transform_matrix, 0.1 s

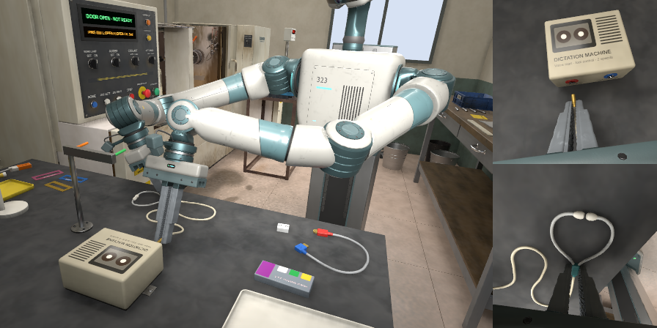R 548 -322 16, -19 37 -91, -89 -45 1, 13. L 722 -167 41, 40 8 -91, 20 -98 0, 6. Base. Camera 1135 270 442, -80 -47 -36, -52 85 5
right matrix: 0.404 -0.894 -0.194 0.548 -0.812 -0.448 0.374 -0.322 -0.421 0.007 -0.907 0.016; gripper: 0.013
left matrix: 0.895 0.203 0.397 0.722 0.186 -0.979 0.082 -0.167 0.405 0.001 -0.914 0.041; gripper: 0.006
base: 0.000 0.000 0.000

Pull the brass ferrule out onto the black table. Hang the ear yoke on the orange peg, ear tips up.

right matrix: 0.404 -0.894 -0.194 0.548 -0.812 -0.448 0.373 -0.322 -0.421 0.007 -0.907 0.016; gripper: 0.000
left matrix: 0.939 0.204 0.277 0.707 0.196 -0.979 0.056 -0.172 0.283 0.002 -0.959 0.029; gripper: 0.000
